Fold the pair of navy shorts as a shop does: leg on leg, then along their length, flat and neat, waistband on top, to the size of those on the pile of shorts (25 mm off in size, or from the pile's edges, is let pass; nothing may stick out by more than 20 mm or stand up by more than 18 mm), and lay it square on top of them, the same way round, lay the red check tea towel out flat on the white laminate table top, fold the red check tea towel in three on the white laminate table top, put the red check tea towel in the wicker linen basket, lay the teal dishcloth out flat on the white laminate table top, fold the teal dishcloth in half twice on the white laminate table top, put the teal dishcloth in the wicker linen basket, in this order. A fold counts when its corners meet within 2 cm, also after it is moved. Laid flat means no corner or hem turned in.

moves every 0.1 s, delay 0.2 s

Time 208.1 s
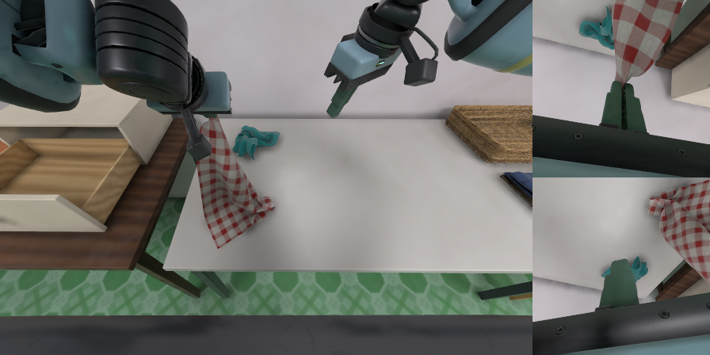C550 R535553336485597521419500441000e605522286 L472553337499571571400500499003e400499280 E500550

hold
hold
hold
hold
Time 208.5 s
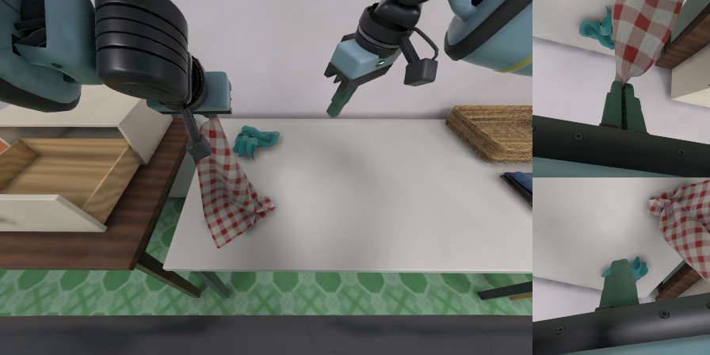C550 R535553336485597521419500441000e605522286 L472553337499571571400500499003e400499280 E500550

hold
hold
hold
hold
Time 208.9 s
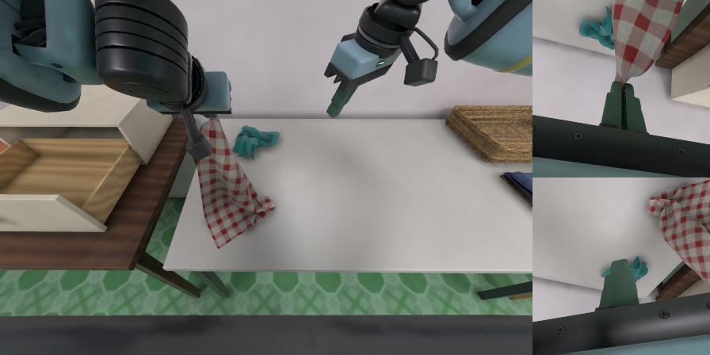C550 R535553336485597521419500441000e605522286 L472553337499571571400500499003e400499280 E500550

hold
hold
hold
hold
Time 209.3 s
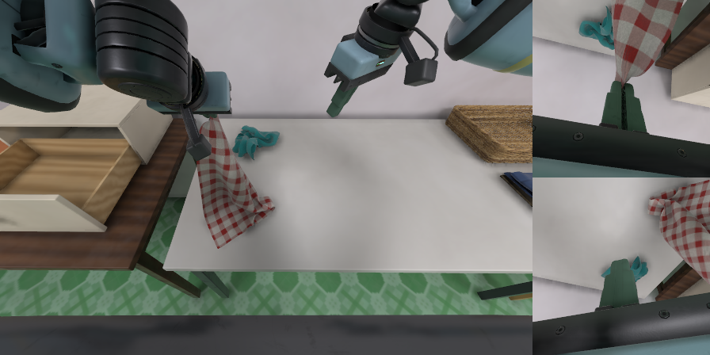C550 R535553336485597521419500441000e605522286 L472553337499571571400500499003e400499280 E500550

hold
R499501499500500500540
R496507496499500499500 L498502503499499500500
R492514491 L495504507497498500500
